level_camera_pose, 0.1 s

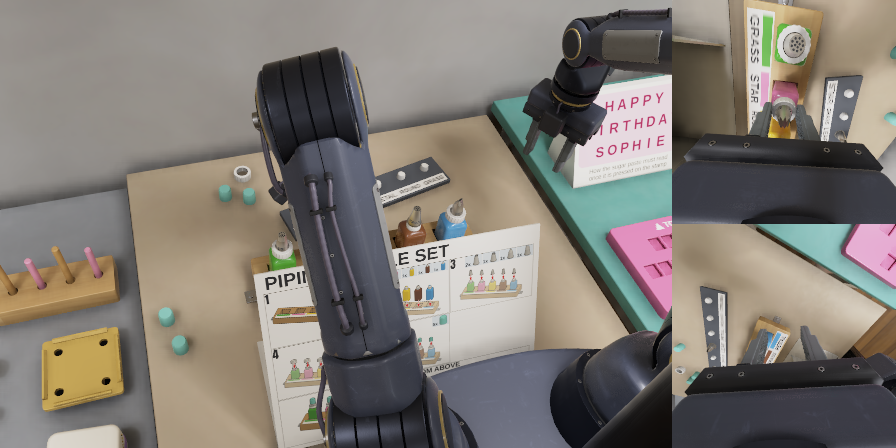R 390 719 742, 0 100 0, 73 0 -68, 47. L 33 837 647, 0 100 -1, -32 0 95, 34. Base. Camera 951, 4 78 63, 100 -5 0
R597680435500600500573500432047 L508709412500600499468500595034 B500500500

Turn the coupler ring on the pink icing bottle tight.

L508709412499600500514500599000
